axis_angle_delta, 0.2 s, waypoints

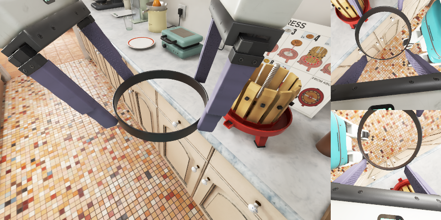R 355 -65 275, 1 13 -99, 100 -7 0, 115. L 364 91 272, -2 -47 -88, -100 5 -1, 116. Base. Head 1 46. Camera 147 1 457, 69 1 -72, 1 -100 0

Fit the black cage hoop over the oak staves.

right position: 0.3 1.0 0.1; rotation: 0.97 -0.12 0.23 2.7; gripper: 11.4
left position: 0.1 -1.0 0.0; rotation: -0.94 0.22 -0.26 1.9; gripper: 11.4
base: 3.6 0.0 0.0
head: -0.1 -0.1
